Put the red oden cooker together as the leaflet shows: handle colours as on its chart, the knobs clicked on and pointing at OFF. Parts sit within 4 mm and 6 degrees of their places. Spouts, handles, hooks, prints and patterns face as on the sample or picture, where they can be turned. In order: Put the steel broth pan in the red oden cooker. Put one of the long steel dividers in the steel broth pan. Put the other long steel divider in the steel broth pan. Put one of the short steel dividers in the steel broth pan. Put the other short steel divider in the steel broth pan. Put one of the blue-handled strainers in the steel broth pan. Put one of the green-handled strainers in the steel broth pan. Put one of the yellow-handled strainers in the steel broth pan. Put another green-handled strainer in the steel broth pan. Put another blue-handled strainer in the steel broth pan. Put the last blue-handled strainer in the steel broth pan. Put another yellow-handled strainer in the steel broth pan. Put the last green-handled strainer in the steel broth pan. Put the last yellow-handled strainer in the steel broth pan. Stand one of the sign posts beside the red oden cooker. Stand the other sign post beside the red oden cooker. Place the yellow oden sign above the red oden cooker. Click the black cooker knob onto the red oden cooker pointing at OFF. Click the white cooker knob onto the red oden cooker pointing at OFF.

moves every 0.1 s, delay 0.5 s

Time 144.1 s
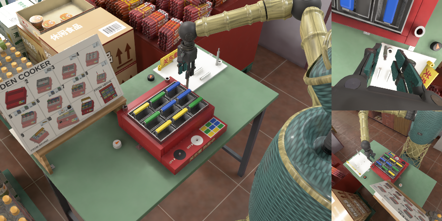C549 R525775549500600500430500571035e641684545

hold
hold
R500500499500500500465
hold
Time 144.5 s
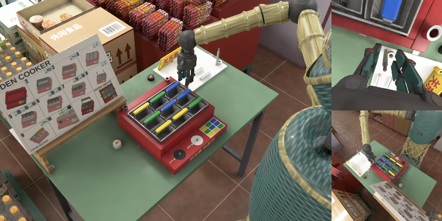C549 R525786549500600500430500571035e639689546

hold
hold
hold
hold
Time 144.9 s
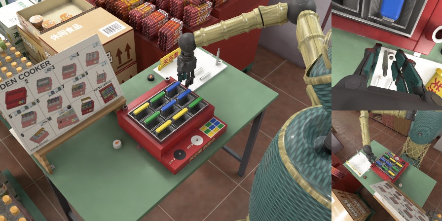C549 R525788549500600500430500571035e638690546

hold
hold
R499485500
R499469500
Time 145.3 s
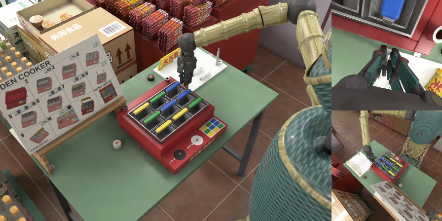C549 R525788548500600500430500571011e638690546

R500452499e509483496
R498443497e509483496
R491446492e499481495
R481457485500497499500e486481495
R466472474500490499500e469484495
R455482465500483500500e456486494
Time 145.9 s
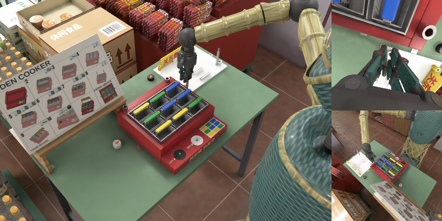C549 R525780549500600500430500571011e639687546

R450487461500477500500e451490493
R450487460500474501500e450492491
R451488460500474501500e450493489
R450487460500474501500e450495487
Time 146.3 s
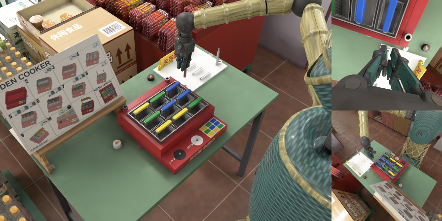C549 R520758544500600500427500568011e639679544

R450487460500473501500e449497485
R450488460500473500500e449497482
R451488461500474501500e450500481
R451488461500475501500e451499478
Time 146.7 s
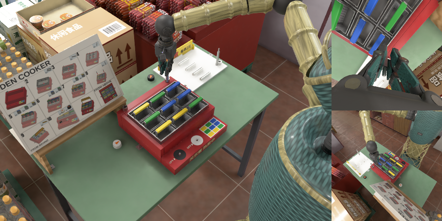C549 R498752527501600500408500539011e618674541

R456492465500481501500e457501479
R463497470501489501500e463503481
R477514481500495501500
R489529491
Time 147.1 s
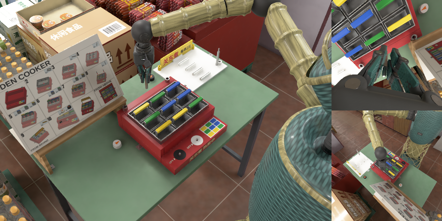C549 R476747510501600500400501499011e595672534

R497533498
R500527501e497513503
R501515500e499510503
hold
